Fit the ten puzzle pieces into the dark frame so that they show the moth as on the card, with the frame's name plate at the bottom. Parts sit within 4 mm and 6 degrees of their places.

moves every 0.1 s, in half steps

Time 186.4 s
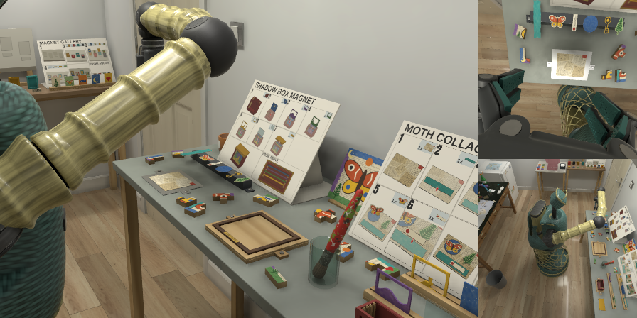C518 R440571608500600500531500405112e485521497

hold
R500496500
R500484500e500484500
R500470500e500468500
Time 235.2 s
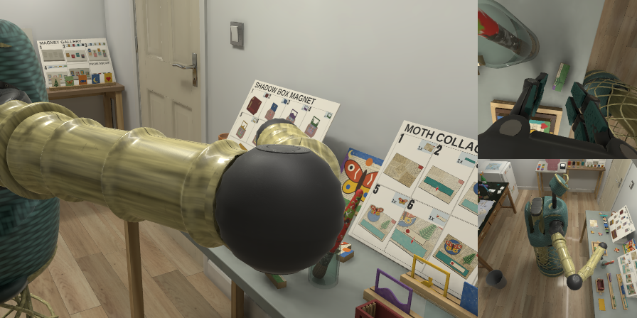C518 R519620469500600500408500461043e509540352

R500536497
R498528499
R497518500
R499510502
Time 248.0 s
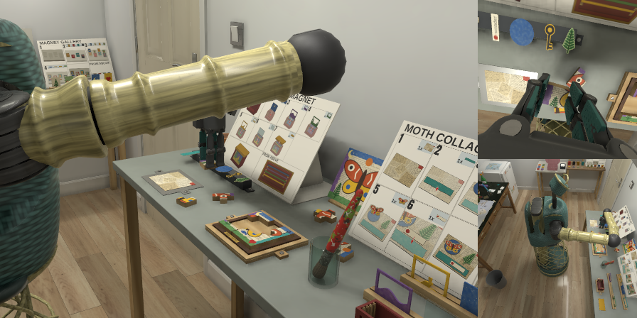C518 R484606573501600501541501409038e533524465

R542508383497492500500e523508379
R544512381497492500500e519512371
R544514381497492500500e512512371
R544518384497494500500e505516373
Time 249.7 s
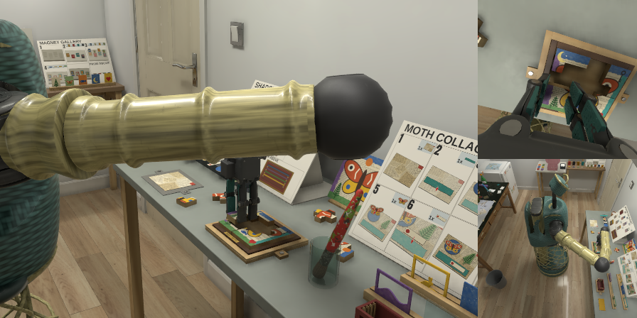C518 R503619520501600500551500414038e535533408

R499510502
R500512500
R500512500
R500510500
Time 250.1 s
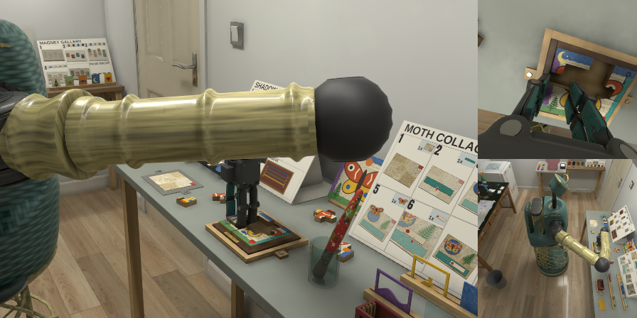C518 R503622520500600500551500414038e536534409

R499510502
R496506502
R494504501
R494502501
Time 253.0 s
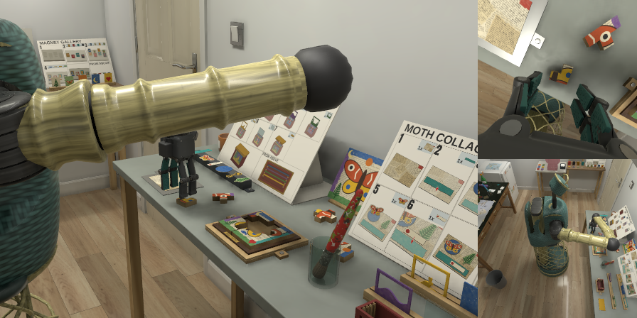C518 R462618554500600500570500429064e534530463

hold
R502502501500500500488
R500516503
R501530506
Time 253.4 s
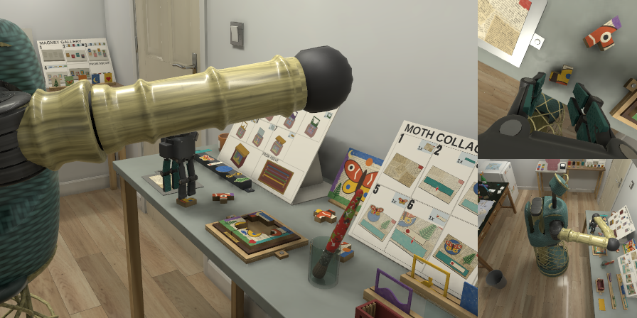C518 R462619554500600500570500429053e535531464

R502532504
R502526501
R498516499
R498510499
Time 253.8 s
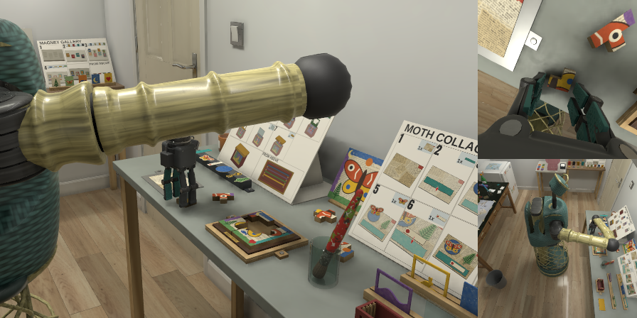C518 R463625555500600500570500429052e535534465

hold
hold
R500500500500500500481
hold
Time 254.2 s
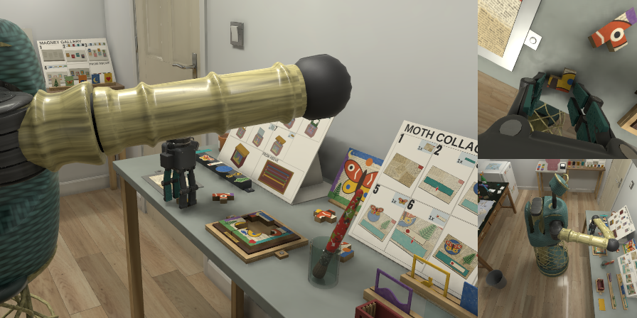C518 R463626555500600500570500429052e535535465

hold
hold
R499498502
R499488502500500500494
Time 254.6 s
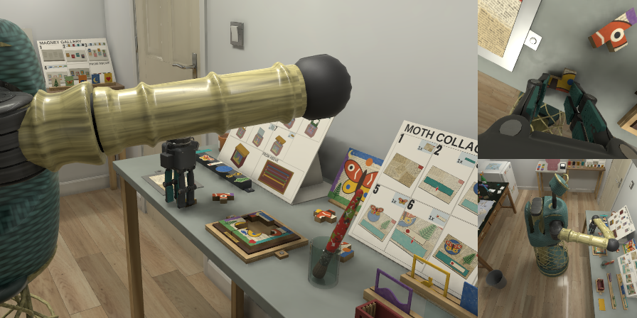C518 R463626555500600500570500429038e535535465

R500476500
R500462500e499482492
R500456500e499482492
R500470500
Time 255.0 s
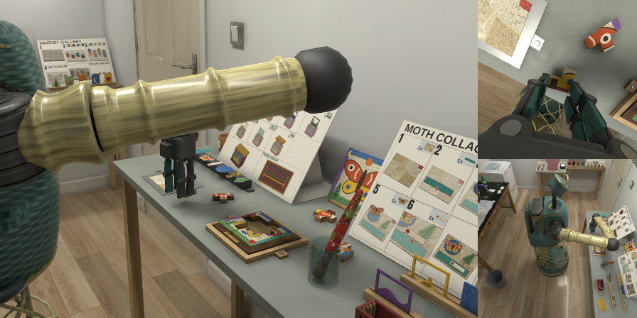C518 R463618555500600500570500429038e534531463

hold
hold
R504494498498514499500
R509486491500530500500
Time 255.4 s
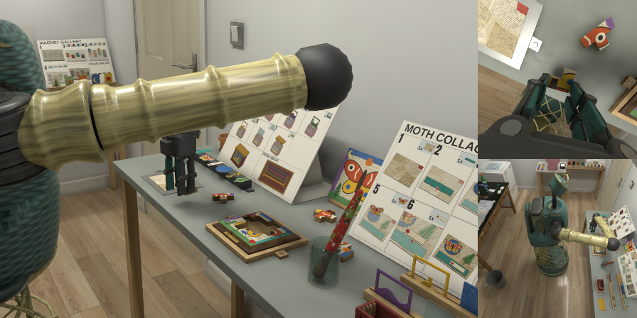C518 R463617554500600500565500424038e534530463

R519484484500544500500
R527488475500556500500
R534490473500564500500e507496453
R535492471500570500500e507498449
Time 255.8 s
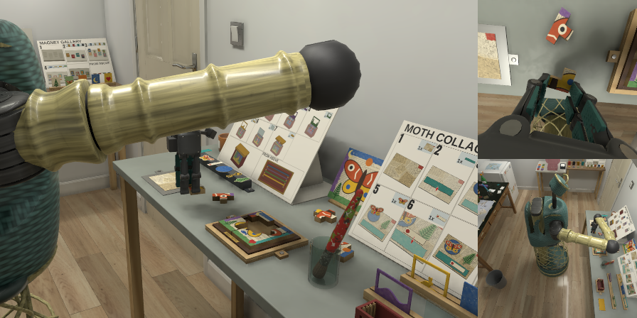C518 R470614549500600500527500404038e536528455

R537494470498572499500e507496449
R537494470498570499500e505496452
R537496470498570499500
R538498468500572500500
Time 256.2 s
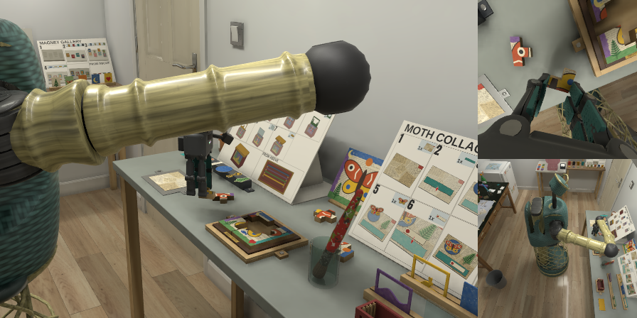C518 R478613542500600500474500404038e537527444

R537498470500572500500
R538496471500570500500e501500447
R538498471498570499500e502506450
R537500470498572499500
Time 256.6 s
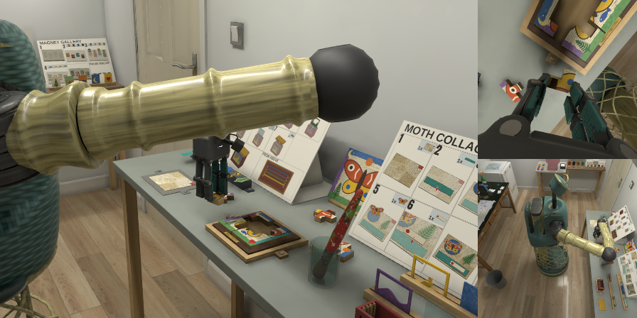C518 R486613536500600500428500431038e537527433

R537500470500572500500
R537500470500570500500
R537500470500570500500
R537502470500572500500e496506450
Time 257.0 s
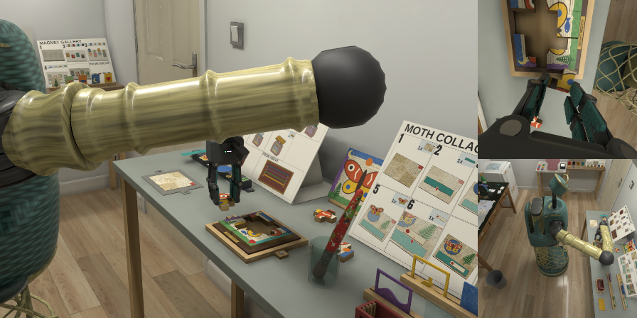C518 R494613529500600500403500477038e536526422

R537502470498572499500e497508453
R537502470498570499500
R538504471500570500500
R538506471500572500500
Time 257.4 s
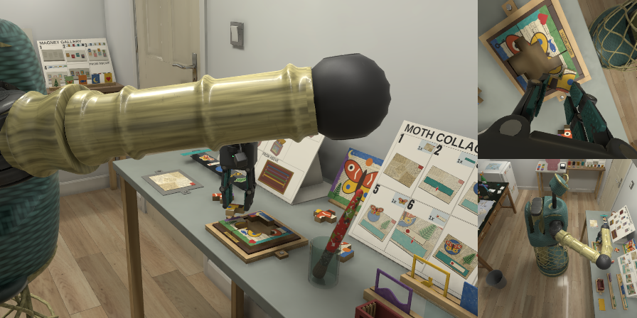C518 R502614523500600500405500530038e535528412

R537508470498572499500e494512457
R534508470498570499500e494514461
R531510473500566500500
R528512478500558500500
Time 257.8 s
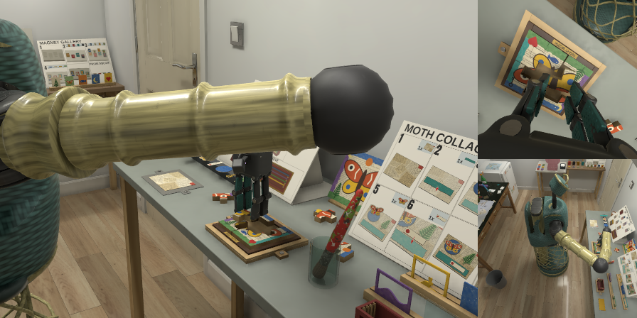C518 R510616516500600500431500573038e534530403

R519514484500546500500
R511514491498534499500
R505510496498518499500
hold
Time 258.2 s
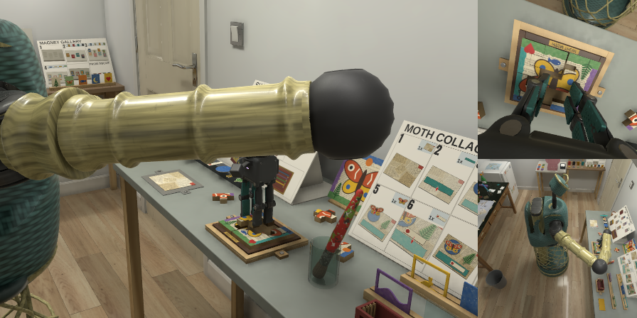C518 R512619514500600499448500585038e533531401

hold
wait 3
R497500498
R495502497
R496504499
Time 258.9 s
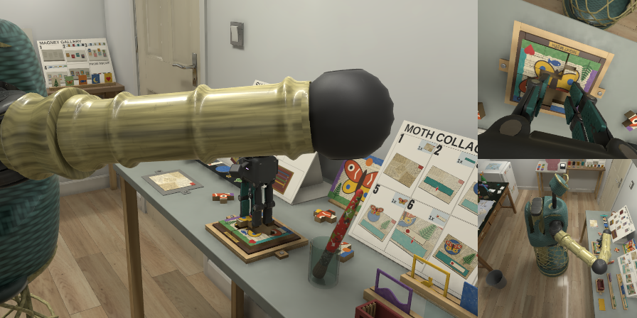C518 R512619514500600500448500585038e533531400

R497506500
R500506500
R500506500
R499506502
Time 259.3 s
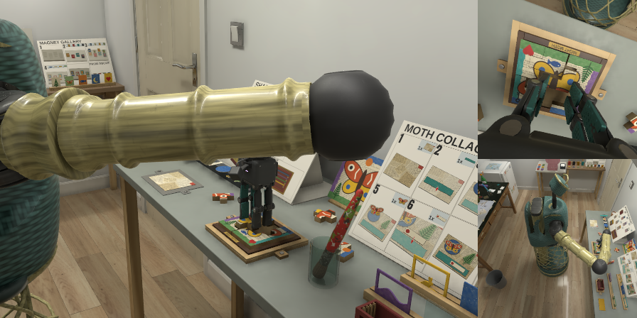C518 R512620514500600499448500585038e533531401

R497508500
R494506501
R491502499
R493502500
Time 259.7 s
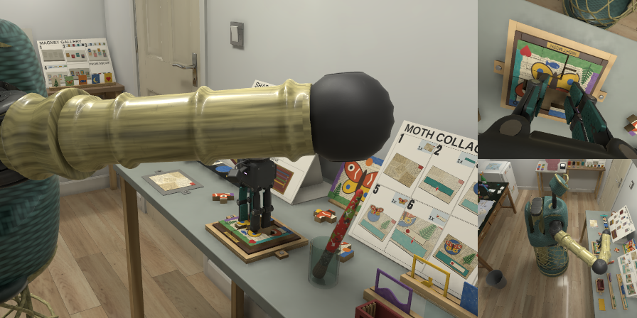C518 R511621514500600499448501585038e534532401

hold
hold
hold
R500500500500502500510
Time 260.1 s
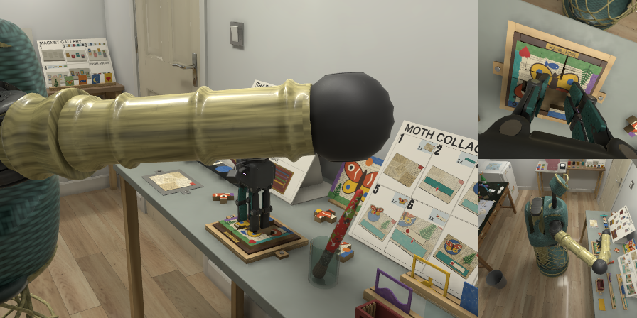C518 R510622514500600500448500585038e534532401

R500500500500502500505
hold
hold
R497492500
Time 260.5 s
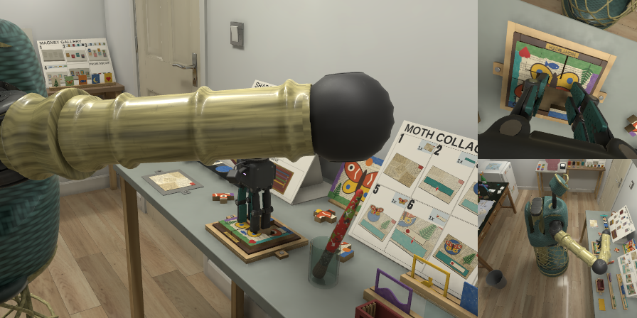C518 R510622514500600500448500586043e534532401

R497478500
R493470513500502500522
R484470536500508500500e507488535
R473478562500516500500e514488567
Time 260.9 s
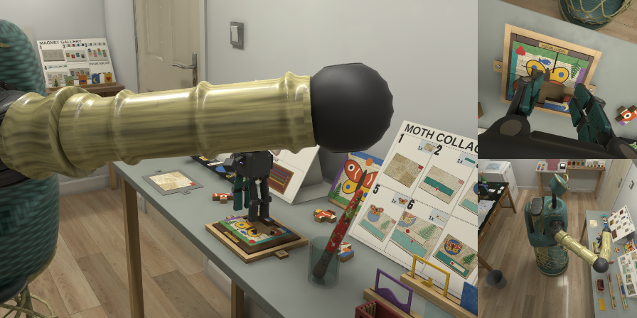C518 R508616519500600500452500588066e534529404

R463486582500520500500e516484590
R457490595500524500500e515484609
R455496601500524500500e511488619
R455500601500524500500e505492620
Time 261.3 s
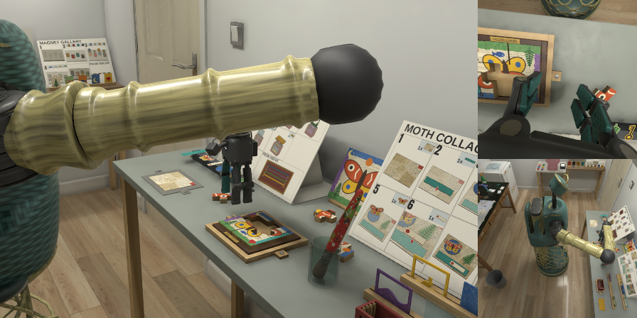C518 R499614539500600499468501595065e537526427

R455502601500524500500e502496614
R457506595503524500500
R462510584503522500500
R469512567502518501500
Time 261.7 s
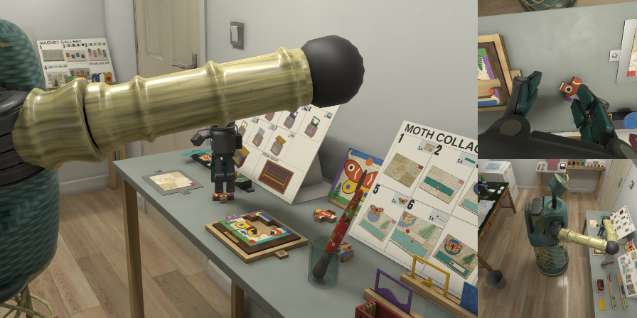C518 R490616558500600500485500599065e536525450

R478516548500512500500
R487516528501508498500
hold
hold
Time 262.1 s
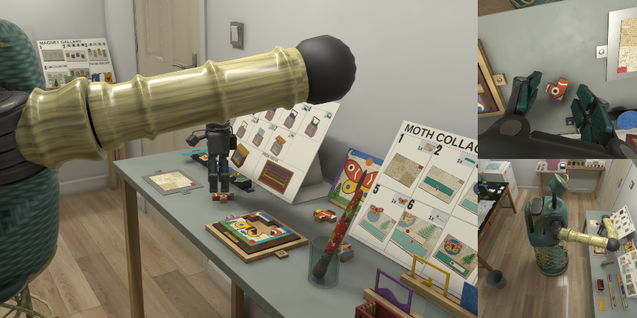C518 R488618563501600500490500599065e535526459

hold
hold
R497516500500500500487
R497532500500502500500e503524507
